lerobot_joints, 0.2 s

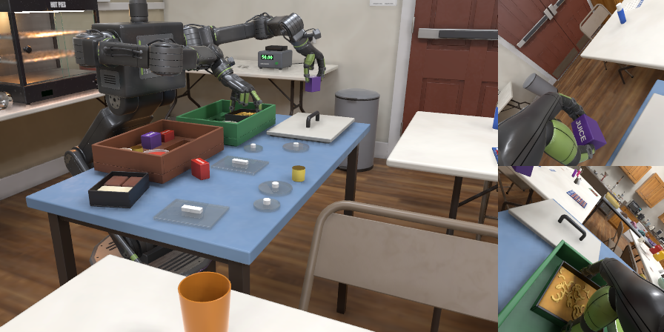R joints 89 -2 -95 108 -134 93 -82, 392 129 58, 9 -1 -100, 97 21 8, 88, tips 15 -4 125, 23 99 126, 6 97 125, -10 43 56, -22 42 51. L joints 106 61 -99 100 -117 109 -71, 485 426 146, 0 0 -100, -21 -98 0, 43, tips 15 -17 124, 24 -75 125, 7 -75 125, -10 -42 56, -22 -42 51. Torso joints 318. Base. Camera 1354 -1078 417, -58 74 -34, 79 62 -1
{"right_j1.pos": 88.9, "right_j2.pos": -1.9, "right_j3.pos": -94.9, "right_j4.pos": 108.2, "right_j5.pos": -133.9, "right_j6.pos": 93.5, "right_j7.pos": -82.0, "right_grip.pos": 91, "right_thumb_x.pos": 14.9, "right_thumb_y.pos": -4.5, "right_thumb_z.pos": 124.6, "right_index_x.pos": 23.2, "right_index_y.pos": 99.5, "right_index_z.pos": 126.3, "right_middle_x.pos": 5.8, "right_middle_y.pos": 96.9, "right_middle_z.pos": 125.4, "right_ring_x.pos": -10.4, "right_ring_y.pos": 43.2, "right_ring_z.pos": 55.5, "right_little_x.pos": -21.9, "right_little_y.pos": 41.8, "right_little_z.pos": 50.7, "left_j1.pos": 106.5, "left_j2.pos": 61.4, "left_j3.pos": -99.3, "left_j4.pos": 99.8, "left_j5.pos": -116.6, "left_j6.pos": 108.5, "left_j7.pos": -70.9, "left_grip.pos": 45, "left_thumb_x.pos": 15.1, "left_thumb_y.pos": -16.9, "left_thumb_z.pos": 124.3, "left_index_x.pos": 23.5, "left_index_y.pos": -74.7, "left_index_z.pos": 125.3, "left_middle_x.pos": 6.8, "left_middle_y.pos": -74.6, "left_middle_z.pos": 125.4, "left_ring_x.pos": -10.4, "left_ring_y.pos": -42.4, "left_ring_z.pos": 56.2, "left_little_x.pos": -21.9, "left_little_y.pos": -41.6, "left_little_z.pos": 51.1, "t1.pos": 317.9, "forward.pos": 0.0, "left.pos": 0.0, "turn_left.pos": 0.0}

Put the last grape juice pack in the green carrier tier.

{"right_j1.pos": 89.2, "right_j2.pos": -0.8, "right_j3.pos": -96.2, "right_j4.pos": 107.8, "right_j5.pos": -132.9, "right_j6.pos": 90.5, "right_j7.pos": -81.4, "right_grip.pos": 76, "right_thumb_x.pos": 16.5, "right_thumb_y.pos": 31.5, "right_thumb_z.pos": 124.6, "right_index_x.pos": 22.5, "right_index_y.pos": 82.5, "right_index_z.pos": 129.3, "right_middle_x.pos": 6.2, "right_middle_y.pos": 77.8, "right_middle_z.pos": 124.0, "right_ring_x.pos": -10.2, "right_ring_y.pos": 42.7, "right_ring_z.pos": 55.6, "right_little_x.pos": -21.5, "right_little_y.pos": 41.8, "right_little_z.pos": 50.7, "left_j1.pos": 106.7, "left_j2.pos": 61.3, "left_j3.pos": -99.2, "left_j4.pos": 99.7, "left_j5.pos": -116.5, "left_j6.pos": 108.7, "left_j7.pos": -71.1, "left_grip.pos": 29, "left_thumb_x.pos": 17.6, "left_thumb_y.pos": -51.6, "left_thumb_z.pos": 114.4, "left_index_x.pos": 21.8, "left_index_y.pos": -56.9, "left_index_z.pos": 121.3, "left_middle_x.pos": 5.8, "left_middle_y.pos": -56.8, "left_middle_z.pos": 119.6, "left_ring_x.pos": -10.6, "left_ring_y.pos": -42.6, "left_ring_z.pos": 55.8, "left_little_x.pos": -21.2, "left_little_y.pos": -40.9, "left_little_z.pos": 51.1, "t1.pos": 316.1, "forward.pos": 0.0, "left.pos": 0.0, "turn_left.pos": 0.0}
